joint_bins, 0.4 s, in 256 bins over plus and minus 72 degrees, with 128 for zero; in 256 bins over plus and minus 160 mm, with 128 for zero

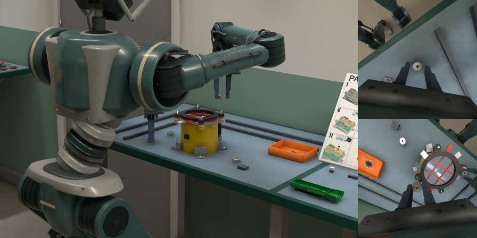R joints 101 29 -94 93 -81 91 -159, 479 -99 187, 1 0 -100, -68 73 0, 24. L joints 80 39 -97 117 77 -82 32, 371 120 30, 0 1 -100, 74 67 0, 38. Torso joints 357. Base. Camera -1089 -1207 659, 74 61 -28, 64 -77 1

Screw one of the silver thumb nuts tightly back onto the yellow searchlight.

125 130 127 131 126 125 129 0 126 128 127 127 125 130 128 87 128 128 128 128
